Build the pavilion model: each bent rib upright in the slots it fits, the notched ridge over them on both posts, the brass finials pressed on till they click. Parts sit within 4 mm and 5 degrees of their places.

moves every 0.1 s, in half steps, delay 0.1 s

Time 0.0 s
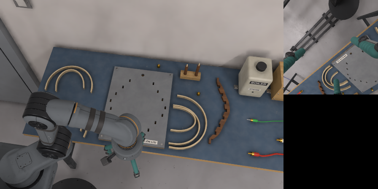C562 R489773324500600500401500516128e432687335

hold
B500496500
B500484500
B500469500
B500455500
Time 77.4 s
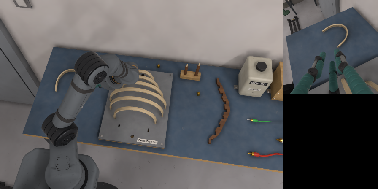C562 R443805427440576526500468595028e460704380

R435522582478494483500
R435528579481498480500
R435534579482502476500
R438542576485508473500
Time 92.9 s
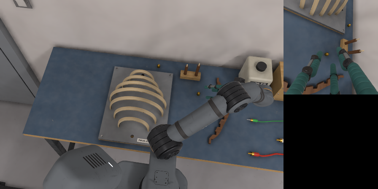C562 R585815419451575545440434546044e578724365

R479488565495474474500
R479488565495476474500
R476488565495476472500
R470488564494476470500
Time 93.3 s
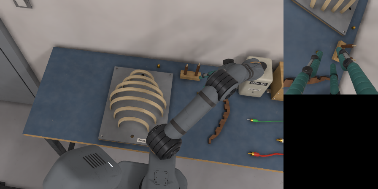C562 R580812433459585532421449534044e569723376

R463488566492478469500
R462490567492482469500
R457492566491484467500
R455496563489488466500
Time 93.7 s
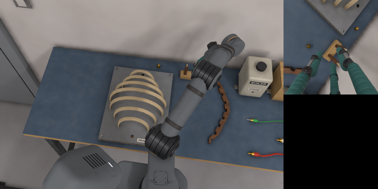C562 R573809447475595520407471522044e557724387

R453510558488492467500
R459522550487494469500
R475532532491498479500
R491532517496500490500
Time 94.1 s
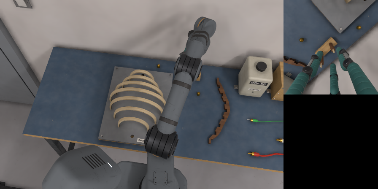C562 R563811459498600509401496516044e543731398

R501520504
hold
hold
R497500500
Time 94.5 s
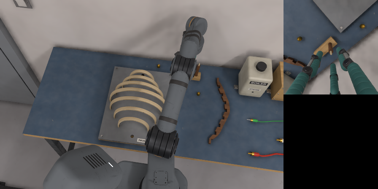C562 R562815462502600507401501516044e541736401

hold
R501504501500500500486
R503522503
R503544503501500499500
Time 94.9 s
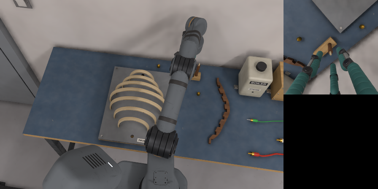C562 R562816462502600508401501516044e540736401

R503552503
R501548504
R500538503
R500528503
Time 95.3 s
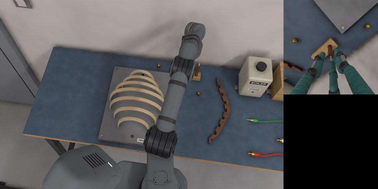C562 R562826462503600508401501516030e540740402

R500518503
R501510501
hold
hold
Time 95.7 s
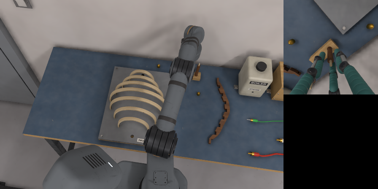C562 R562830463503600508401501516030e541743403

hold
R499500501500500500470
hold
hold
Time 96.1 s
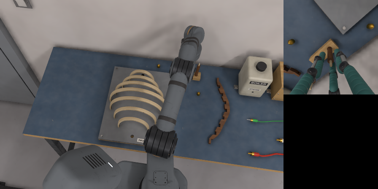C562 R563830463503600508401501516029e541743403

hold
hold
hold
hold
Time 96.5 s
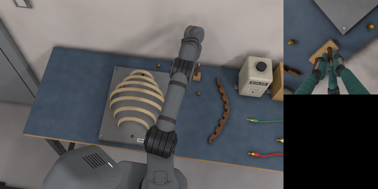C562 R562830463502600508401501516016e541743403

hold
R500470500
R494442500500498500500
R467436503500490500500
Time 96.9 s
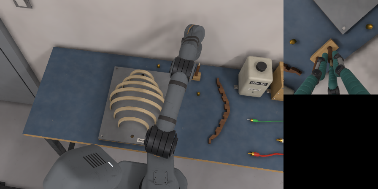C562 R562826462502600508401501516015e541742403

R436450503499482501500
R414472502496478501500
R402488502494478500500
R401496501494478500500e436494506
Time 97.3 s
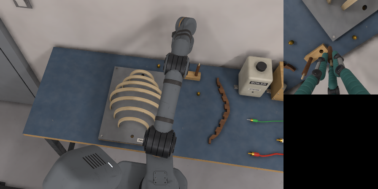C562 R548817463501600507400501502015e534734402

R402496499496478501500e439494503
R402496499497478503500e443494499
R401496498499476501500
R402496496497476500500
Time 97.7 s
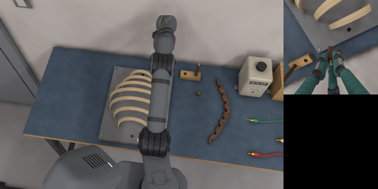C562 R526816463499600504401500485015e521732403

R404500495497478500500
R418514495499478501500
R436528494499480501500
R466534496499488501500
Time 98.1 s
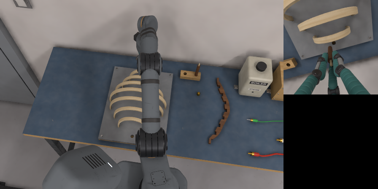C562 R507818462499600503405500469015e509732403

R487534498
R499520501
R501506501501500501500
hold
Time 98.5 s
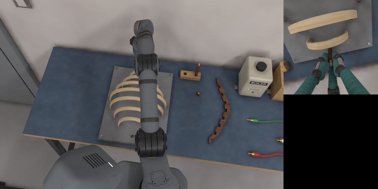C562 R504824462498600502406499465015e506735404

hold
R500510500
R500520503
R500520503
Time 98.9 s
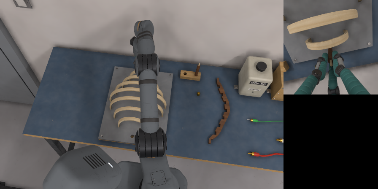C562 R504825462498600502406499465015e506735404

R500516503
R501518499503500500500
R501518499
R501510499501500501500
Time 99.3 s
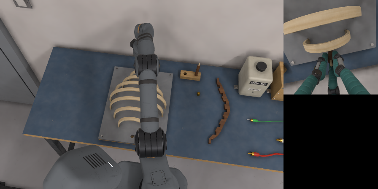C562 R504829462498600503406499465015e506737404

R500504500
hold
hold
R499502501500500500513
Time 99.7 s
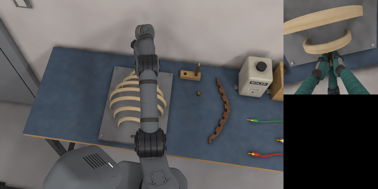C562 R504830462497600503406499465015e506737404

hold
R500502500
hold
hold
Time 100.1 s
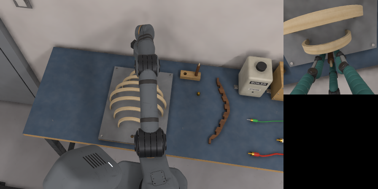C562 R504830462497600503406499465028e506737404

hold
R500488500
R500468500
R501448499
R503434497
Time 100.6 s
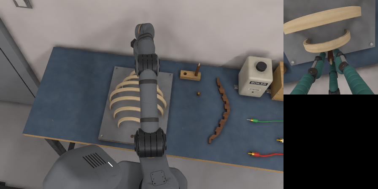C562 R504827462497600504406499465028e506735404

R518432496499506499516
R548438498499520496500
R576456499499530496500
R593476497500532497500
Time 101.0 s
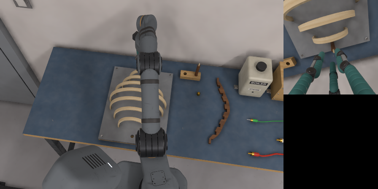C562 R509813462499600504404500471036e509728401

R602490497500530497500
R602494497502530496500
R601494495503530497500
R599492497504528499500
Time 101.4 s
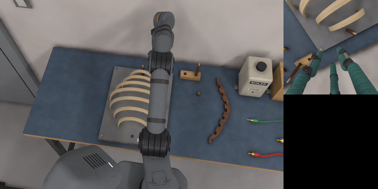C562 R530809461502600504400503495044e520727400

R602488494503528500500
R601488492503530500500
R599486494506528500500
R598484492506526500500
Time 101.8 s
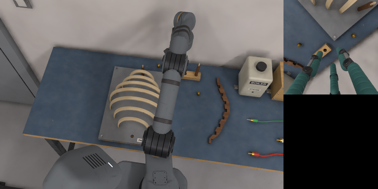C562 R552807460504600506402503517044e533727399

R594490494504526502500
R584506495506526503500
R562522499504520502500e534526498
R532532502503510500500e516526502
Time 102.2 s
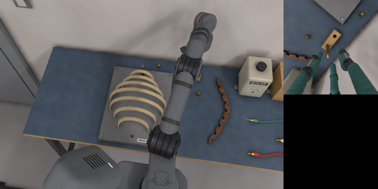C562 R570805458504600509406501534044e546730397

R507528504e503516503
hold
hold
hold
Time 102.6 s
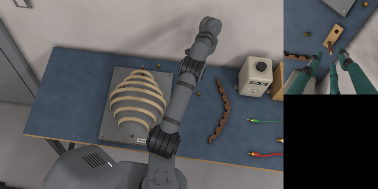C562 R577811459504599510409499540044e548734398

R501524501501500499487
R503548506
R503554506
R504546507
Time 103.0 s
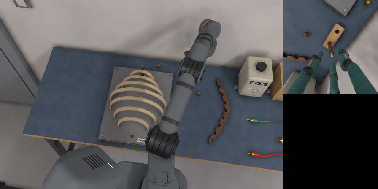C562 R577816459504599511409500540039e548736398

R501538504
R501528504
R501518504
R501510501
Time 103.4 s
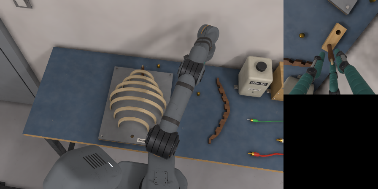C562 R578824460505599511409500540031e549741400

R500504500
hold
hold
R501500501500500500469
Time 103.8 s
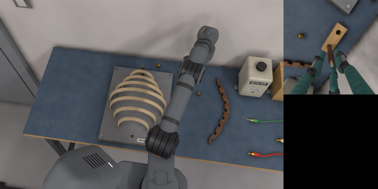C562 R578826460504599511409500540031e549742400

hold
R500500500
hold
hold
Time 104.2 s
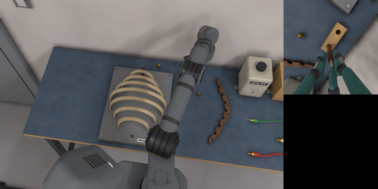C562 R578826460504599511409500540017e549742400

hold
hold
hold
R501470501
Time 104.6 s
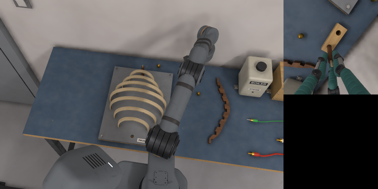C562 R577826460504599511409500540015e549742400

R500442494501504499500
R495440466499516496500
R486456430494528494500e450424465
R471474406490532493500e437428458
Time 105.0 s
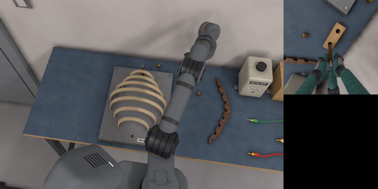C562 R578817457505599510411500545015e547734397

R467486396487532493500e439438453
R464494393486530494500
R463496394487528495500
R459498396489526497500
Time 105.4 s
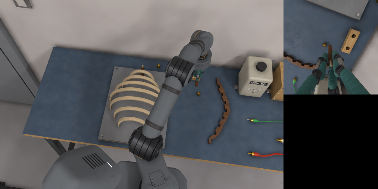C562 R571813436511599503424507564015e534719387

R451498397490524498500
R447498401493520498500
R444496404493516498500
R439496407494514500500
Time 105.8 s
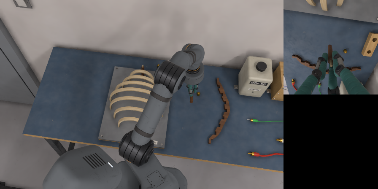C562 R562813416513599497435511575015e523709374

R434496411494510500500
R428494416496508501500
R423492419
R418492426497502503500
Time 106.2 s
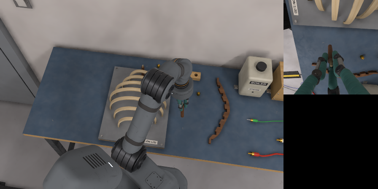C562 R547811395513599494442513581015e512701361

R412492431497500506500
R409492440498496507500
R405492447500492506500
R398492457503490506500
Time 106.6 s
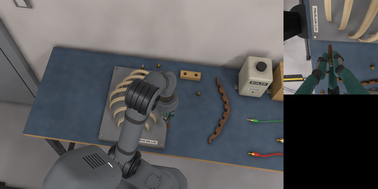C562 R529810380511599494441511580015e500695348

R395494468504486507500e445490445
R394500479503484509500
R396508489504482510500
R408526499504480510500
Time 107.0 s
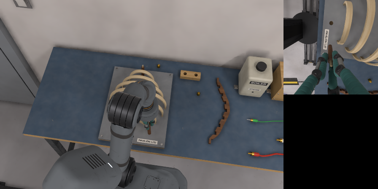C562 R506808372507600498433506574015e488692336

R428544505505480509500
R457548508505486509500
R482540504503492506500
R496522501
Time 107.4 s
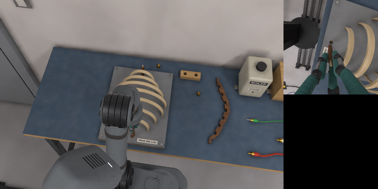C562 R490816373502600502424500565015e483694339

hold
R500500500
hold
R501502501
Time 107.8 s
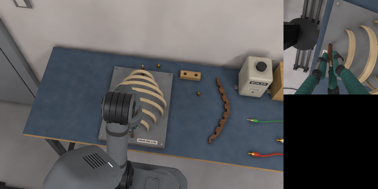C562 R490819373501600502423499564015e484695341

R500508503
R497516503
R497518503
R499516501
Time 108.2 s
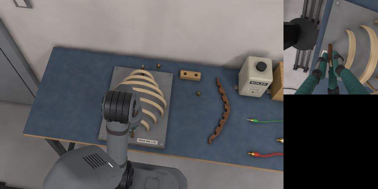C562 R490821373501600502423499564015e484696343

R499518499503500500500
R499518499504500499500
R499512499
hold
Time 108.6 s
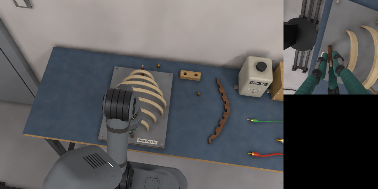C562 R489825373501600503423499564015e484698345

hold
R500500500500500500513
hold
hold
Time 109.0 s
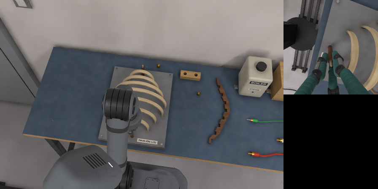C562 R489825373501600504423499564016e484699345

hold
R500496500
R500480500
R500458497
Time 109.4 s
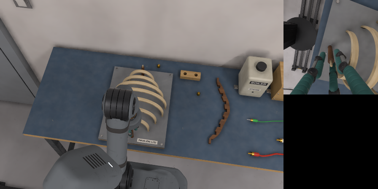C562 R489825373501600504423499564028e484698345

R499440496
R503432500499496499520
R527442511497484497500
R555460520497472497500
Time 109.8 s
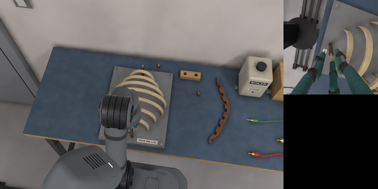C562 R489813373502600504422499563028e482692335

R573480527496466498500
R583496529494462497500
R583506529496462496500
R583508526497462497500e542514538
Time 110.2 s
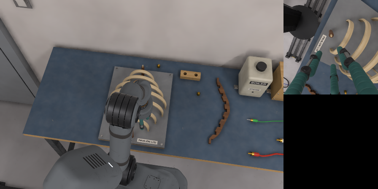C562 R504808378503600502409502542048e489691338

R581510525497464497500
R579512522497464497500
R580514523497462497500
R579514522497462497500
